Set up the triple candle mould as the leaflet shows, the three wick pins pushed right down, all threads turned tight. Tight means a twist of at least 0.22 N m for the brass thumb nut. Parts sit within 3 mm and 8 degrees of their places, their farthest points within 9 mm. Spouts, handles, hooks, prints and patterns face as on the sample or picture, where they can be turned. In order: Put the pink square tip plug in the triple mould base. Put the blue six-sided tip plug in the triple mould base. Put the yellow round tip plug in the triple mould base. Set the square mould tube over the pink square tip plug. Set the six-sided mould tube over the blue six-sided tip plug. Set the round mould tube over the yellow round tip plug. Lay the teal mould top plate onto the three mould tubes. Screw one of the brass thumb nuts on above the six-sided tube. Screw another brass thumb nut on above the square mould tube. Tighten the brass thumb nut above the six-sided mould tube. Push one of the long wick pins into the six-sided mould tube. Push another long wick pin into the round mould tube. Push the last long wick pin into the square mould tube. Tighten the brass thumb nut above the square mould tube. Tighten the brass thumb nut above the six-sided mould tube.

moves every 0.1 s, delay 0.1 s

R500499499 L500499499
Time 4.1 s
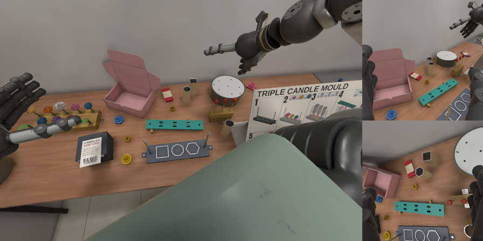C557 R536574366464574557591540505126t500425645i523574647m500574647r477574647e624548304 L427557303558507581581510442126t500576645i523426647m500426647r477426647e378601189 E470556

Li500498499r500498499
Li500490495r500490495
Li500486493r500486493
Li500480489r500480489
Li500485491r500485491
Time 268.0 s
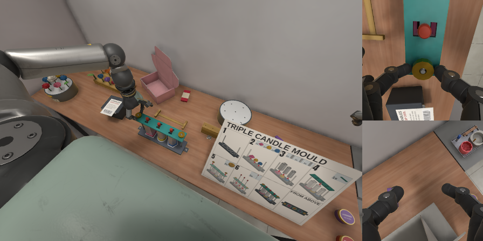C557 R645597308553581526552493415052t500464645i523603629m500534646r477603629e631516224 L443645360500600500450500413034t500527644i523415642m500475646r477419643e383551324 E529556

Lt500506500i500487491m500495500r500486492
Lt500502500i500494495r500488491
Li500494496
L500495499r500493494
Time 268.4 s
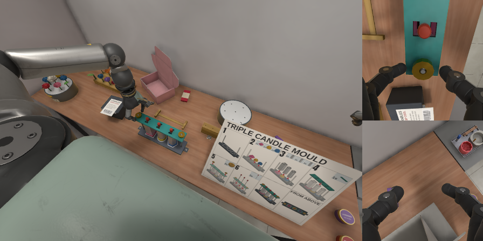C557 R645597308553581526552493415052t500464645i523603629m500534646r477603629e631516224 L443645359500600500450500414045t500532644i523406637m500470647r477402633e383551324 E529556

L500488499
L500483498i500494494
L500482498r500498499
L500485499
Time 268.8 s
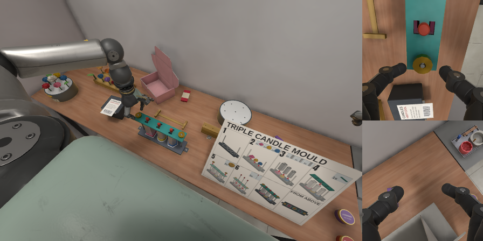C557 R645597308553581526552493415052t500464645i523603629m500534646r477603629e631516224 L443639359500600500450500414045t500532644i523400631m500470647r477398629e382549324 E529556

hold
Li500499500
Li500500501r500499499
Li500500501
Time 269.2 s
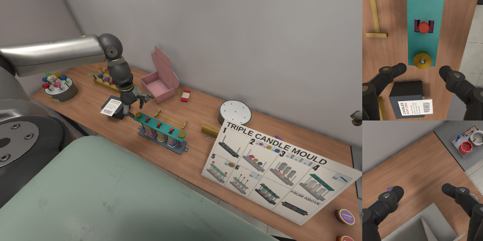C557 R645597308553581526552493415052t500464645i523603629m500534646r477603629e631516224 L443638359500600500450500414045t500532644i523397629m500470647r477399631e382549324 E529556

Lr500498498
hold
Li500499499
hold
L500500499
hold
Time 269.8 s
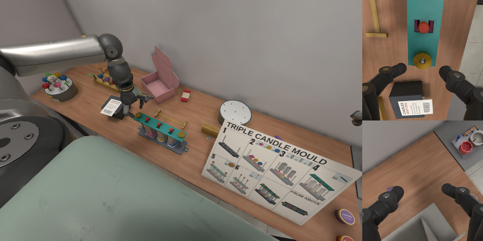C557 R645597308553581526552493415052t500464645i523603629m500534646r477603629e631516224 L443638359500600500450500414045t500532644i523399630m500470647r477399631e382549324 E529556

hold
L508499494500501500500
L518499489500503500500e509499510
L529499484500504500500e515499516
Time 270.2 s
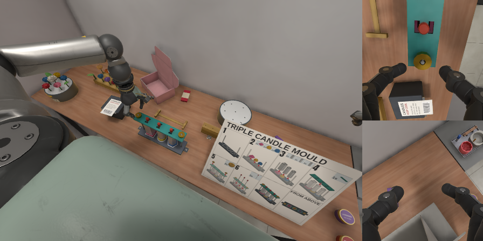C557 R645597308553581526552493415052t500464645i523603629m500534646r477603629e631516224 L446638358500600500449500414045t500532644i523399630m500470647r477399631e384549325 E529556

L537499480500504500500e521498521
L542499477500505500500e528495526
L544498476500506500500e533489528
L545499475500506500500e539483529
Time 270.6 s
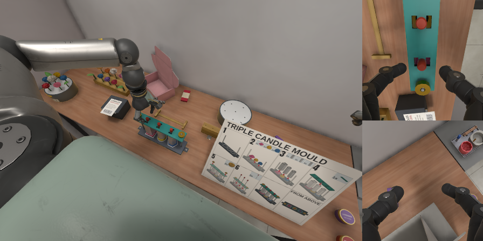C557 R645596308553581526552493415052t500464645i523603629m500534646r477603629e631516224 L461638350500600500443500418045t500532644i523399630m500470647r477399631e395547335 E529556

L545499475500506500500e545481528
L545499475500506500500e550482526
L543499476500505500500e550490522
L542498477500505499500e548494518
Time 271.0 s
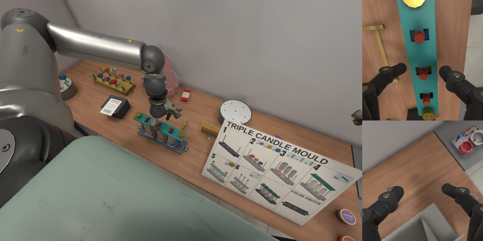C557 R645596308553581526552493415052t500464645i523603629m500534646r477603629e631516224 L481637339499600500436500423045t500532644i523399630m500470647r477399631e415539346 E529556

L537500479499505499500e544498513
L529499483499504499500
L520499488500503500500
L510499493
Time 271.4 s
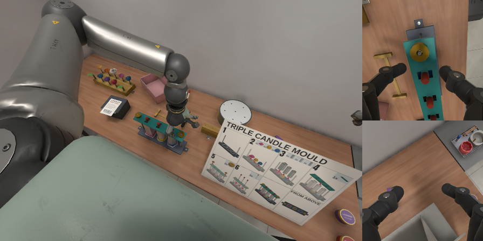C557 R645596308552581526552493415052t500464645i523603629m500534646r477603629e630516224 L495637332500600500431500428045t500532644i523399630m500470647r477399631e431538351 E529556

hold
hold
hold
hold
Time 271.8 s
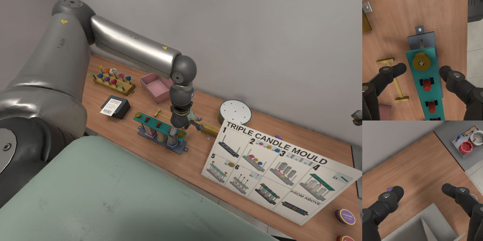C557 R645596308552581526552493415052t500464645i523603629m500534646r477603629e631516224 L497637331500600500430500428045t500532644i523399630m500470647r477399631e432538351 E529556

hold
hold
L499500500
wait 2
L499499499
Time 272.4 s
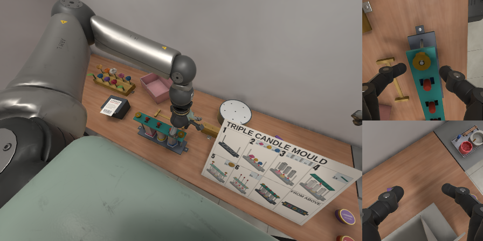C557 R645596308552581526552493415052t500464645i523603629m500534646r477603629e631516224 L497637331500600500430500428045t500532644i523399630m500470647r477399631e432538351 E529556

L499500499
L499506501500501499500
L498513502500502499500
L498516501
L499515500
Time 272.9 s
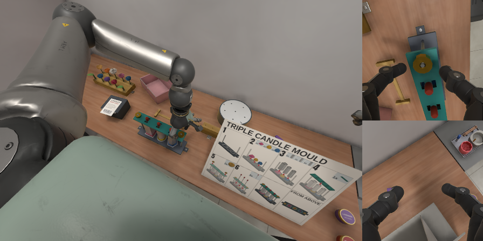C557 R645596308552581526552493415052t500464645i523603629m500534646r477603629e631516224 L496642332500600500429500429045t500532644i523399630m500470647r477399631e431541351 E529556

L500509499
hold
hold
L499499500
Lm500502500r500498498
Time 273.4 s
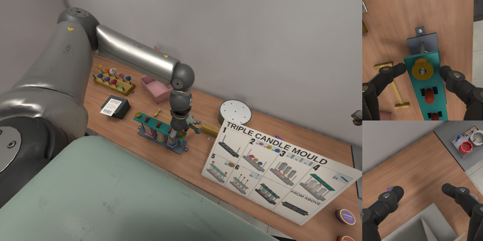C557 R645596308552581526552493415052t500464645i523603629m500534646r477603629e631516224 L496644331501600500429500429045t500532644i523399630m500470647r477399631e432543351 E529556

L499500500t500496500m500505500
L499500500500501500500
L499500499m500505500
Lt500496500m500505500
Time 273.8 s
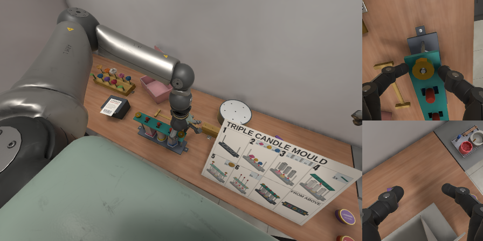C557 R645596308552581526552493415052t500464645i523603629m500534646r477603629e631516224 L496644332501600500429500430037t500529644i523399630m500475646r477400631e431543351 E529556

Lt500496500m500505500
Lt500496500m500505500
Lt500496500m500505500
Lt500496501m500499500
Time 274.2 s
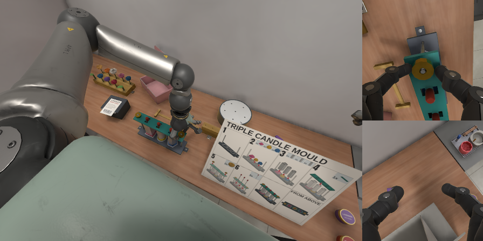C557 R645596308552581526552493415052t500464645i523603629m500534646r477603629e631516224 L496644332501600500429500430029t500525644i523399630m500478647r477400631e432543351 E529556

Lt500496501m500499500
L499499499500505500500t500494498i500499499m500512496r500498498
L500500500500525500500t500483493i500502502m500531486r500501501
L500500500500539500500t500473487i500505504m500545474r500504503e503495501
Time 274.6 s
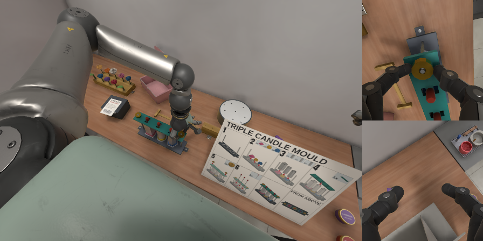C557 R645596308552581526552493415052t500464645i523603629m500534646r477603629e631516224 L497645332500600500418500442025t500523645i523399631m500480646r477400632e432543351 E529556

L499499499500528500500t500471485i500507506m500544472r500506505
Lt500470485i500507506m500544473r500507505
Li500506505r500506505
Li500505504r500506504
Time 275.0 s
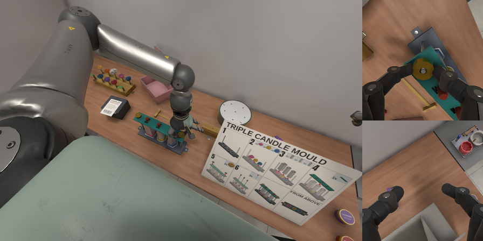C557 R645597308552581526552493415052t500464645i523603629m500534646r477603629e631516224 L496645332500600500407500463023t500522644i523407637m500481646r477408637e432542351 E529556

Lt500479491i500502501m500533484r500503502
L499499498500502500500t500494498i500498499m500511497r500499499
Lt500501500i500496497m500501500r500496498
Lm500500499
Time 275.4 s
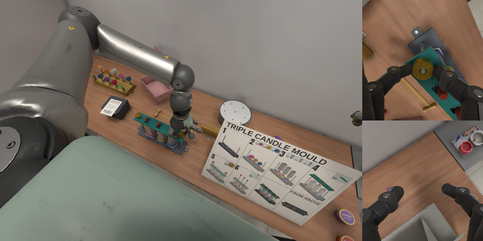C557 R645597308552581526552493415052t500464645i523603629m500534646r477603629e631516224 L496645332500600500407500463025t500523644i523410639m500480647r477408638e432542351 E529556

Lt500501500m500500499
hold
Lt500503500m500498500r500499499
Lt500508500i500494495m500492500r500496497
Lt500509500i500495496m500490500
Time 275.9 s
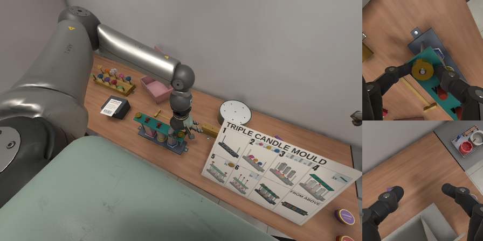C557 R645597308552581526552493415052t500464645i523603629m500534646r477603629e631516224 L496645331500600500407500464032t500526644i523408638m500476646r477408638e432542351 E529556

L500499500t500506500i500496497m500493500
Li500490492m500497500r500496497
Lr500496496
L499498499i500493494r500496496
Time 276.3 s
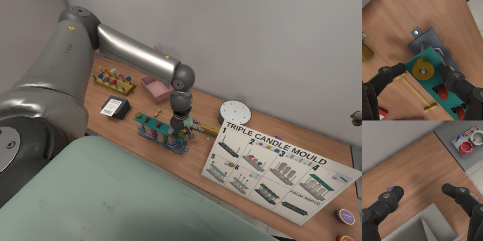C557 R645597308552581526552493415052t500464645i523603629m500534646r477603629e631516224 L497645332500600500407500464045t500532644i523401633m500469646r477403634e433542351 E529556

L499491499i500496496r500496497
L499484499i500498498r500492493
L499482499
L499484499r500496496
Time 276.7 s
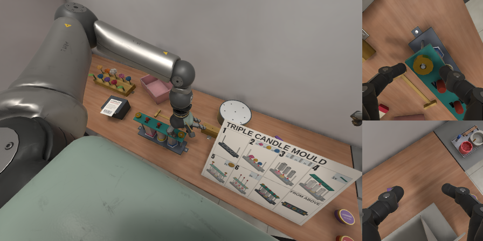C557 R645597308552581526552493415052t500464645i523603629m500534646r477603629e631516224 L496640332500600500407500464045t500532644i523398629m500469646r477399631e431540351 E529556

L499491499r500498498
Lr500498498
L499499500
hold
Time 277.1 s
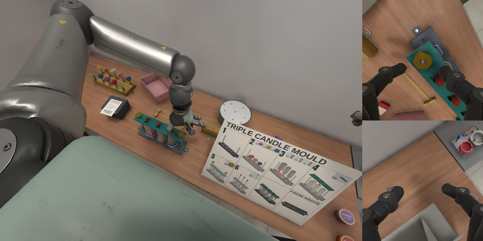C557 R645597308552581526552493415052t500464645i523603629m500534646r477603629e631516224 L496638332500600500407500464045t500532644i523398629m500469646r477400631e431538351 E529556

L499497499t500503500m500497500e501495500
L499490499t500506500m500494500e501486499
L496482499t500507500m500493500e497479497
L484475500e482480493
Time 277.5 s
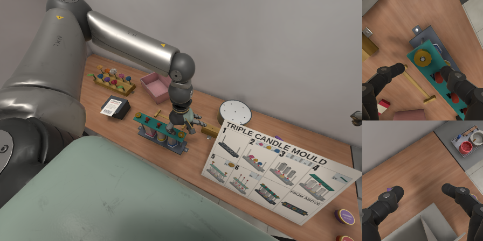C557 R645597308552581526552493415052t500464645i523603629m500534646r477603629e631516224 L496634332500600500407500464053t500536644i523398629m500465646r477399631e430533350 E529556

L471473501e465484489
L463474501500500499500e458480483
L463478501e459485482
L472483501e469492485
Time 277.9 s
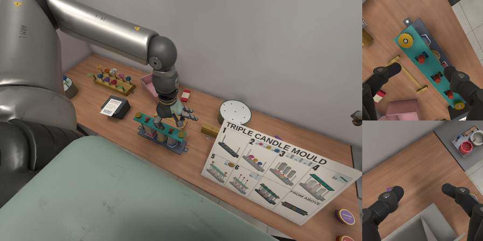C557 R645596308552581526552493415052t500464645i523603629m500534646r477603629e631516224 L482623333501600500407501464059t500539644i523398629m500462646r477399631e413526343 E529556

L482490501e481499491
L492495501
hold
hold
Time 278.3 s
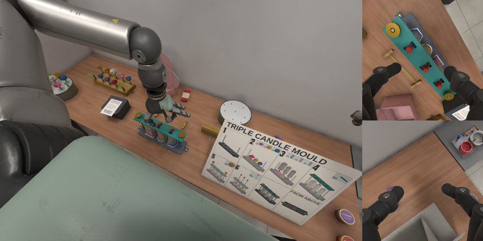C557 R645597309552581526552493415052t500464645i523603629m500534646r477603629e631516225 L478620333501600500407501464059t500539644i523398629m500462646r477399631e408525341 E529556

hold
hold
hold
L499499499
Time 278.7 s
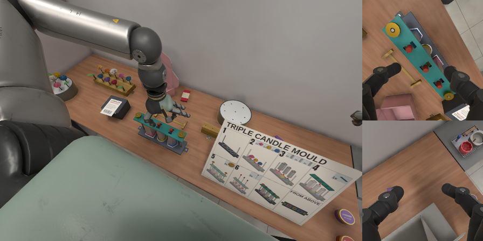C557 R645597308553581526552493415052t500464645i523603629m500534646r477603629e631516224 L478620333501600500407500464059t500539644i523398629m500462646r477399631e408525341 E529556

hold
hold
hold
hold
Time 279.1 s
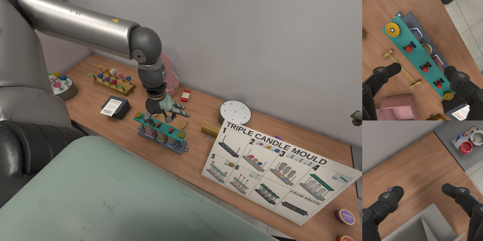C557 R645597308552581526552493415052t500464645i523603629m500534646r477603629e631516224 L477620333500600500407500464059t500539644i523398629m500462646r477399631e408525341 E529556

hold
hold
hold
hold
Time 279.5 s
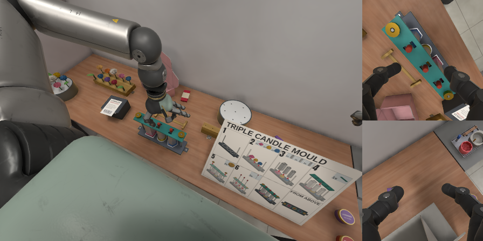C557 R645597308553581526552493415052t500464645i523603629m500534646r477603629e631516224 L477620333501600500407500464059t500539644i523398629m500462646r477399631e408525341 E529556

done
